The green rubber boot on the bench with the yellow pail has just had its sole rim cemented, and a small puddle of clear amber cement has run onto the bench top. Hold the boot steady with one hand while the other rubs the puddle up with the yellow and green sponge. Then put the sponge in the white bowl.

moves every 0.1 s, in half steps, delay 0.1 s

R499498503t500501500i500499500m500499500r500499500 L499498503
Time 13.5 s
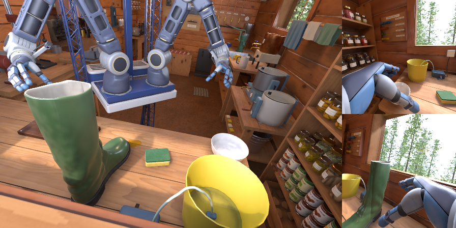C533 R409566370571563469500456410080t513490603i518589604m503590605r489590602e412489442 L560570425446561442442524578080t513510603i518411604m503411605r489410602e523488493

R506490498497494507500t500512501i500488501m500488500r500488500 L493502493507506500500
R517476489494488516500t500511501i500486501 L483510478518514498500
R526460481490480525500t500514501i500487501m500488500r500489500 L469518460528520496500
R534448475487474535500t500511500i500490500m500488500r500489500 L459522448538526492500
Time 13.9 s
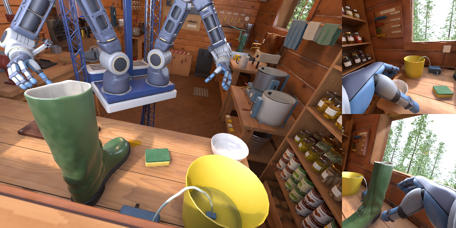C533 R412562367566570473513453413062t513501605i518575606m503578605r489578602e415487444 L556573421442568455450514585080t513510603i518411604m503411605r489410602e522488490

R541442471484472541500t500507500i500497500m500498500r500493500 L451526439542528484500
R542442470484472541500t501522498i500489499m500494499r500494500 L447530434542526477500
R541442471483474540500t500506500i500497500m500498500 L440534429540522469500
R544442472481476541500t501522496i500487498m500490499 L433538422533520462500
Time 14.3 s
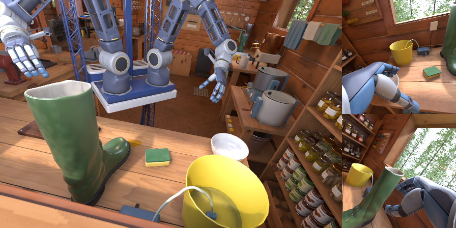C533 R420551361550583476542452423040t513516604i518567605m503571605r490570602e422485447 L546579409447584487466493594080t513510603i518411604m503411605r489410602e519489484

R547442469480476542500t500492500i500503500m500498500 L427540417520518458500
R550444467478474540500 L423544414508516457500
R554450462480474539500 L421548415496514464500
R559456459479474537500 L423552419485512474500
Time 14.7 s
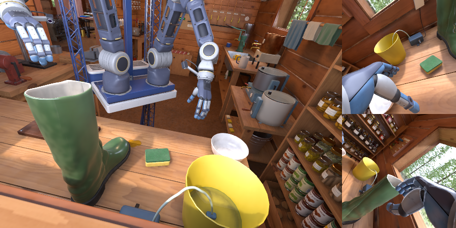C533 R430540353527591470570460441041t513514604i518567605m503568605r490569602e429484451 L531590390475597504476490597080t513510603i518411604m503411605r489410602e513490473

R557466463481476529500 L438552438481508486500
R544480472487482520500 L460540464483506496500
R534490478492488513500 L474528479488504503500
R530492480492488510500 L475522480487502506500
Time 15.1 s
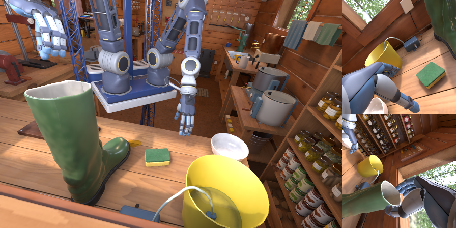C533 R441534345513591462586470458045t513511604i518568605m503568605r490569602e430484448 L519601377482598493482503598080t513510603i518411604m503410605r489410602e529500465

R529492479490488511500 L475524480486502507500e592560495
R532494476492488513500 L477526479487504509500
R544500469490484514500 L469542477485504517500
R556508461488480515500 L464558478481504526500
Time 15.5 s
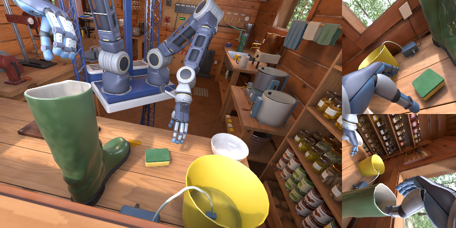C533 R448533339509590458591475468045t513511604i518568605m503568605r490569602e430484445 L514606372477596485484511598080t513510603i518411604m503410605r489410602e543510463

R553512463490482511500 L470554484484502527500
R541512471491486508500 L480538491488502522500
R521508484496492505500 L489522498494502513500
L496508501499500506500
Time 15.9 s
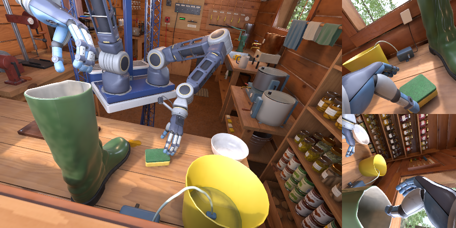C533 R458535331508588453596481481045t513511604i518568605m503568605r490569602e430487437 L508617369460588476483518597080t513510603i518411604m503410605r489410602e563537461

hold
hold
hold
L499498503
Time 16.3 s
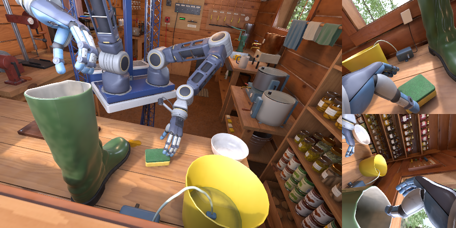C533 R459536331508588453597482481045t513511604i518568605m503568605r490569602e430487436 L507617369459588476483518597080t513510603i518411604m503410605r489410602e565539462

R498496504
L499496506
R498496504
hold
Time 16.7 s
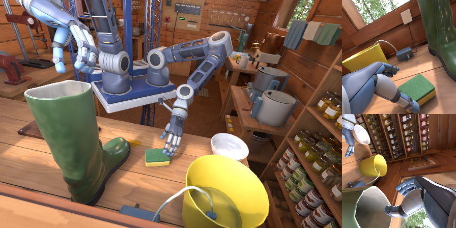C533 R458535331508588453597482481045t513511604i518568605m503568605r490569602e430487436 L507617369459588476483518597080t513510603i518411604m503410605r489410602e565539462

hold
R504512495498504501500 L493516497
R511526488498508501500 L488532493
R516530485500510500500 L488536493
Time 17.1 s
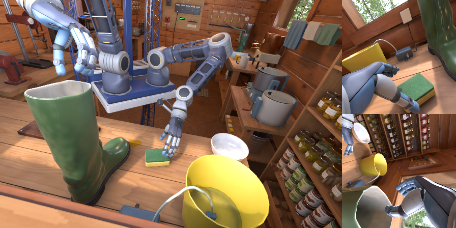C533 R459538330506588452596482478045t513511604i518568605m503568605r490569602e430487435 L506621368459588476483518597080t513510603i518411604m503410605r489410602e565543460

R513528484499508498500 L488534493
R506530487499506498500 L490530495
R498534489500502500500 L490524499
R496532491 L491518501
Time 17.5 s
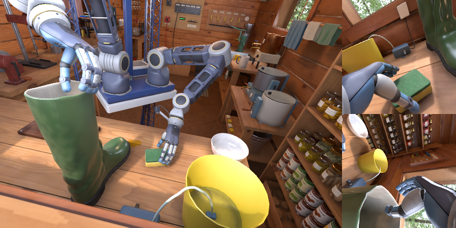C533 R461545327504588452595481474045t513511604i518568605m503568605r490569602e430488433 L504627367459588476483518597080t513510603i518411604m503410605r489410602e565548457

R496526493 L491514501
R497518495 L493512500
R496510498 L496508501
R498504501
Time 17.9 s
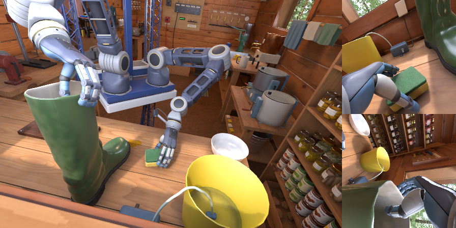C533 R461550325504588452595482475045t513511604i518568605m503568605r490569602e429490429 L503630367459588476483518597080t513510603i518411604m503410605r489410602e566553455

hold
hold
Rt500505500i500495500m500495500r500495500 Lt500495501i500505501m500506500r500506500
Lt500489501i500512501m500512500r500512500
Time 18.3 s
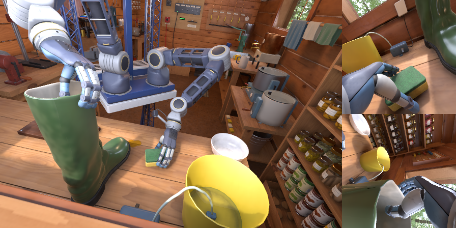C533 R461551325504588452595482474043t513511604i518567605m503567605r490568602e429490429 L503631367459588476483518597080t513509604i518412605m503412605r490411602e566553455

Rt500505500i500495500r500495500 L498498501t500488501i500513501m500512500r500512500
Rt500504500i500495500m500496500r500495500 Lt500488500i500511500m500512500r500512500
Rt500503500i500495500m500496500r500495500 Lt500489500i500510500m500512500r500512500
Rt500503500i500495500m500496500r500494500 Lt500496500i500501500m500501500r500506500
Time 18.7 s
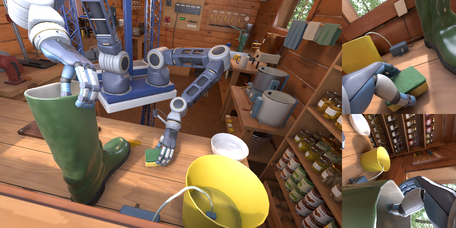C533 R461551325504588452595482475033t513516604i518561605m503562605r490563602e429490429 L503631366459588476483518597060t513498605i518425606m503425605r490425602e565553455

Rt500503500i500495500m500496500r500494500 Lt500490500i500505500m500502500r500505500
Rt499504500i500495500m500496500r500494500 Lt500484499i500508499m500503499r500504500
Ri500495500m500496500r500494500 Lt500483499m500505499
Rt500504500i500495500m500496500r500494500 Lt500485499i500508500m500506500r500505500
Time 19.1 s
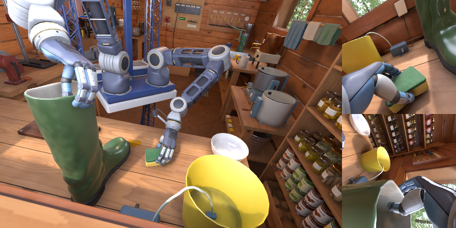C533 R461551325504588452595482475024t513520604i518555605m503557605r490555602e429490429 L503631366459588476483518597049t513491605i518431605m503428605r489430602e566553455

Rt500504500i500495500m500496500r500494500 Lt500486499i500508500m500507500r500506500
Rt500504500i500495500m500496500r500494500 Lt500487498i500509499r500507500
Rt500504500i500494500m500496500r500494500 Lt500489498m500506499r500507500
Rt500504500i500494500m500496500r500498499 Lt500492499i500506500r500507500
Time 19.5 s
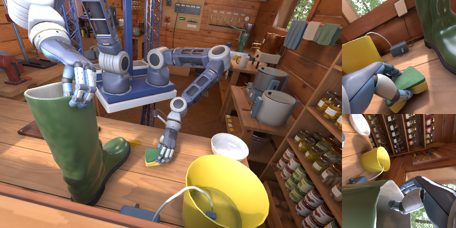C533 R461551325504588452595482475014t513524604i518549606m503552605r489549603e429490429 L503631366459588476483518597039t514485604i518435605m503433605r489433603e566553455

Rt500504500i500494500m500496500r500500499 Lt499495499i500504500m500504500
Rt500499500i500499499m500496500 Lt499496500i500503500m500503500r500506499
Rt500499500m500496500 Lt499496500
Rm500495500 Lt499496500i500502500m500502500
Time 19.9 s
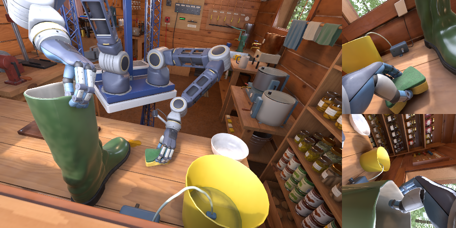C533 R461550325504588452595482475010t512525605i518547606m503548605r489549602e429490429 L503631366459588476483518597040t514488605i518435605m503435605r489437603e566553455

Rt501505499i500495499m500500499 Lt499496500
Rt501511497i499492498m500500499r500499500
Rt502516495i499490497m500498498r500498499 Li500502500m500501500
Rt502516495i499489496m500496498
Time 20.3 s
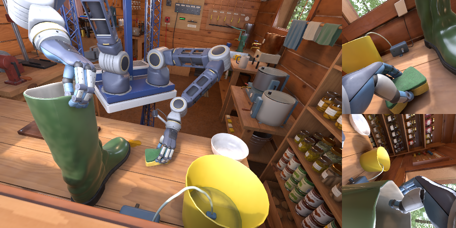C533 R461551325504588452595482475008t512526604i518547606m503548605r489548602e429490429 L503631366459588476483518597043t513490605i518435606m503434605r489437602e566553455

Rt502514496 L498496504
L495482508498490501500t499495499
L490466511498480501500
L480454520500472500500
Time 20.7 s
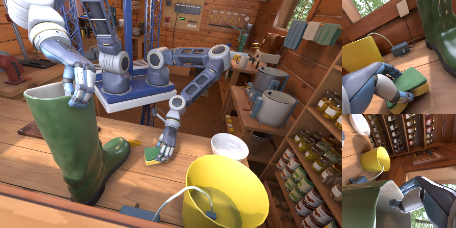C533 R461551325504588452595482475007t512527604i518546606m503547605r489548602e429490429 L502628367460588474477518596045t513492605i518434606m503434606r489438602e566553455

L470452534502468499500e485470491
L461468547500466500500e484488482
L456488553500466500500e476502468
L452498555500468500500e465512454
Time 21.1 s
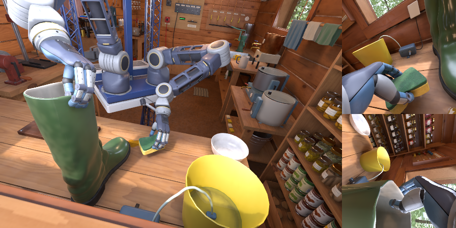C533 R461551325504588452595482475007t512527604i518546606m503547605r489548602e429490429 L495621375467588465455518587045t513492604i518434606m503434606r489438602e563547454

L453502557499466498500i500502500e461518444
L453504557499466498500e449524436
L452508555500468500500e443530434
L453518549500470500500e435540433
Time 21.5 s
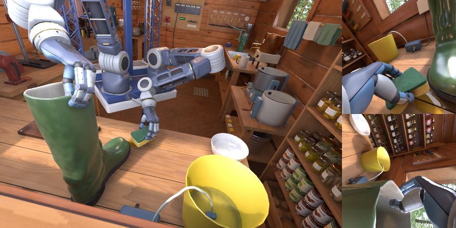C533 R461551325504588452595482475007t512527604i518546606m503547605r489548602e429490429 L484622388478588457432518571046t513492604i518434606m503434606r489438602e551553438

L457528540502476499500e434548438
L468534521502486499500e453544457
L481536503e472536475
L491530497
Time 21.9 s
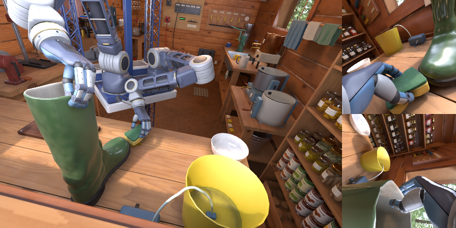C533 R461551325504588452595482475007t512527604i518546606m503547605r489548602e429490429 L478628393484588455424518563046t513492604i518434606m503434606r489438602e542560429

L495522496
hold
L498504501
Lr501501500
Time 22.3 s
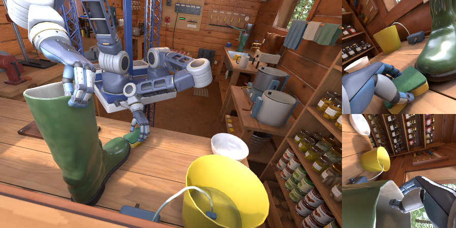C533 R461551325504588452595482475007t512527604i518546606m503547605r489548602e429490429 L477632392484588455424518563045t513492604i518434606m503434606r489438602e539564428

L498502501
hold
Lr500501500
hold
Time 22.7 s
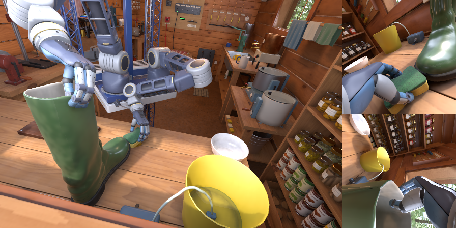C533 R461551325504588452595482475007t512527604i518546606m503547605r489548602e429490429 L477632392484588455424518563045t513492604i518434606m503434606r490437602e539564427

Lr500501500
hold
hold
hold
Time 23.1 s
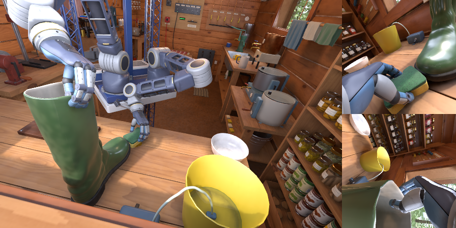C533 R461551325504588452595482475007t512527604i518546606m503547605r489548602e429490429 L477632392484588455424518563045t513492604i518434606m503434606r490436603e539564427

L494500502
L493500500
L498502497r500501499
L504502495t500494500
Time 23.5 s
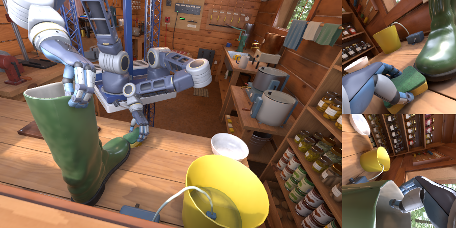C533 R461551325504588452595482475007t512527604i518546606m503547605r489548602e429490429 L476632392484588455424518563045t512492604i518434606m503434606r490436603e539564427

L508500497
L509500503r500500501
L505500508r500500501
L502500513
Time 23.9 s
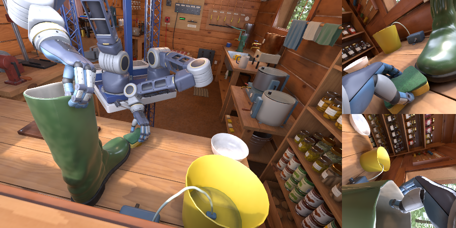C533 R461551325504588452595482475007t512527604i518546606m503547605r489548602e429490429 L477632392484588455424518563046t513492604i518434606m503434606r489435603e540563428

L494500513r500501499
L488502508e480496491
L487502499500500500500r500501499e479484490
L493500493r500501500e484480494
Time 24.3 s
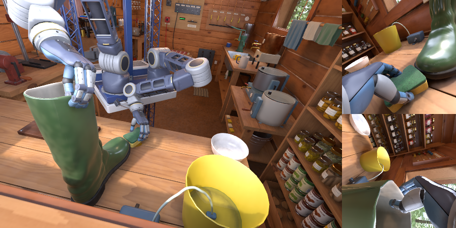C533 R461551325504588452595482475007t512527604i518546606m503547605r489548602e429490429 L476632393484588455424518563045t513491604i518433606m503433606r489433602e538563427

L501500490r500501500
L509500492r500501500
L514500496r500501500
L514500500
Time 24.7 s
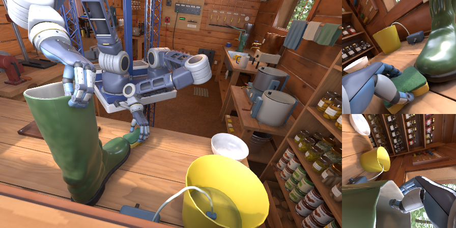C533 R461551325504588452595482475007t512527604i518546606m503547605r489548602e429490429 L477632392484588455424518563046t513492604i518434606m503434606r489433602e537560427

L509500511
L500500519
L489500517
L480500510r500501500
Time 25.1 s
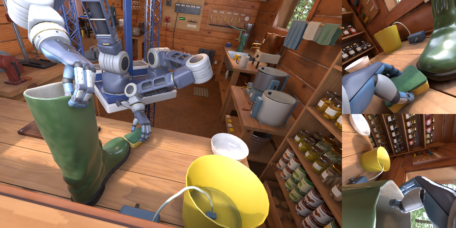C533 R461551325504588452595482475007t512527604i518546606m503547605r489548602e429490429 L478632393484588455424518563046t513492604i518433606m503433606r489433602e538559427

L484500501r500501500
L492500491
L505500485
L513498484
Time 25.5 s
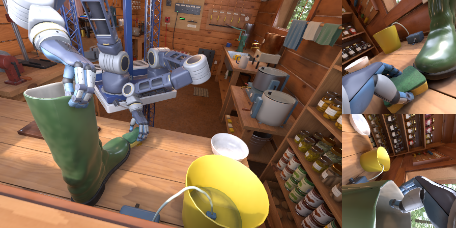C533 R461551325504588452595482475007t512527604i518546606m503547605r489548602e429490429 L475632393484588455424518563046t513492604i518433606m503433606r489432602e536559426

L520482490e523486516
L523468495e526478521
L523478492
L523498487
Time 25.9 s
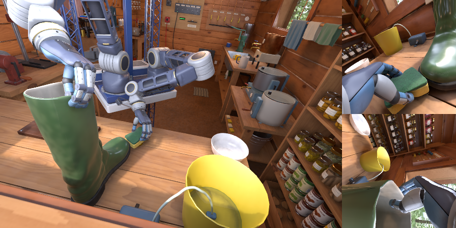C533 R461551325504588452595482475007t512527604i518546606m503547605r489548602e429490429 L480628390484588455424518563046t512492604i518434606m503433606r489432602e540556429

L514516489
L501526494
L498518497
L501506497
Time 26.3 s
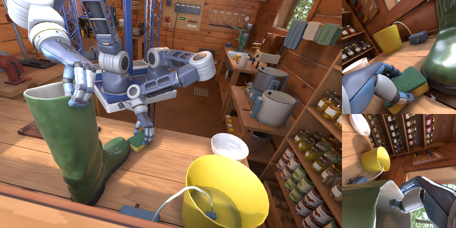C533 R461551325504588452595482475007t512527604i518546606m503547605r489548602e429490429 L482632388484588455424518563046t513492604i518434606m503433606r489432602e542557430

L503502501
L504500507t500493500
L499500510
L493500512
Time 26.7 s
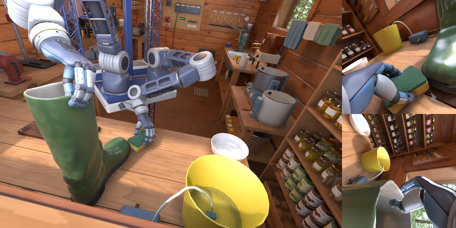C533 R461551325504588452595482475007t512527604i518546606m503547605r489548602e429490429 L483632388484588455424518563046t513492605i518434606m503433606r489432602e542557430

L488500508
L487500502r500501500e491514494
L492500495e499510498
L502500492
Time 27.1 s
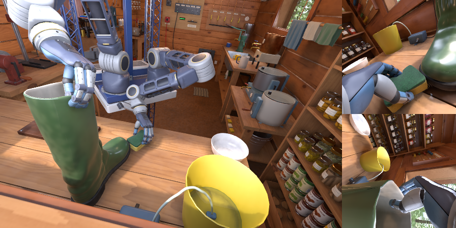C533 R461551325504588452595482475007t512527604i518546606m503547605r489548602e429490429 L481632388484588455424518563045t513491605i518433606m503433606r489432602e541558429

L510500489
L512500490
L514500503
L513500516
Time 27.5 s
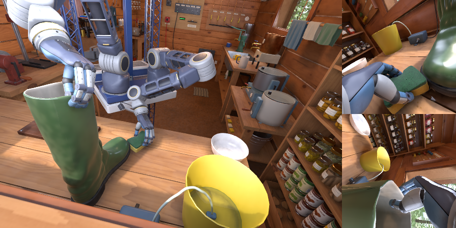C533 R461551325504588452595482475007t512527604i518546606m503547605r489548602e429490429 L483632386484588455425518563045t513492605i518433606m503433606r489432602e542557430

L503500522
L489500524
L475500514
L473500499r500500499e477514484
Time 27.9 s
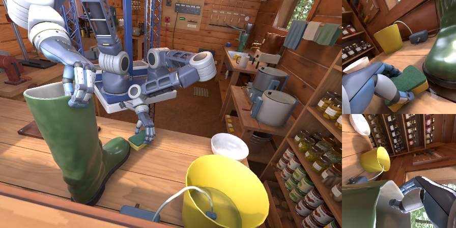C533 R461551325504588452595482475007t512527604i518546606m503547605r489548602e429490429 L482632390484588455424518563045t514491605i518433606m503433606r490432602e542557431

L488500489e494510494
L510500482
L519500478
L522496479r500500501
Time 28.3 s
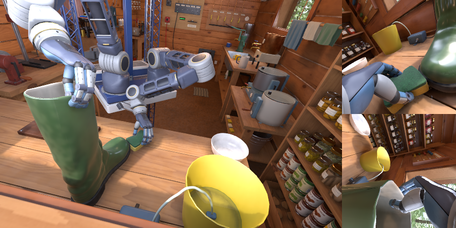C533 R461551325504588452595482475007t512527604i518546606m503547605r489548602e429490429 L481632387484588455424518563045t513492605i518433606m503433606r489431602e541558429

L524474494500496500500
L531450511500490500500e521464525
L542438525500486500500e531456537
L554436532500486500500e539450549
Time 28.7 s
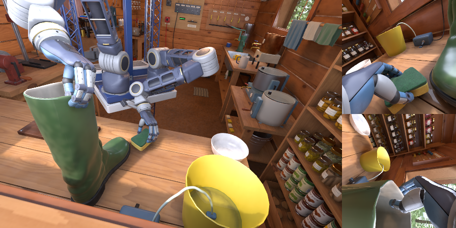C533 R461551325504588452595482475007t512527604i518546606m503547605r489548602e429490429 L489623388487588454421518558046t513492605i518434606m503433606r489430603e547550436

L557446532499486498500e540454550
L551462527499488498500
L530480516
hold
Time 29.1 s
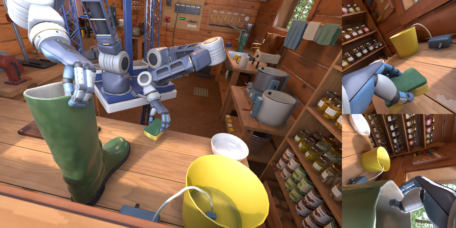C533 R461551325504588452595482475007t512527604i518546606m503547605r489548602e429490429 L500615393491588453416519552046t513492605i518434606m503433606r489430603e553542445

hold
hold
L536492496500492500500
L573486491500484500500e536488548
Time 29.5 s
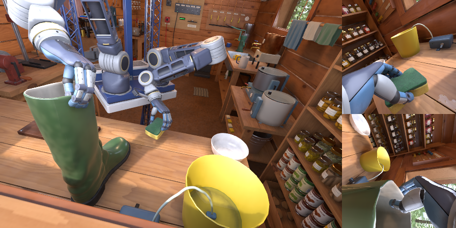C533 R461551325504588452595482475007t512527604i518546606m503547605r489548602e429490429 L501615393491588453416519551046t513492605i518434606m503433606r489430603e553542445

L599484488500478500500e545488562
L612484485500476500500e543486565
L618484483498474501500e537486564
L618486483498474501500e530492557
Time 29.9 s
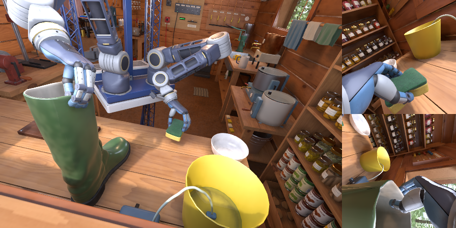C533 R461551325504588452595482475007t512527604i518546606m503547605r489548602e429490429 L527611389500588452408518534046t513492605i518434606m503433606r489430603e564538461

L618488483500474500500e524496549
L621490484500474500500e519500540
L621494484499474498500e515502531
L616496484499474498500e513510520
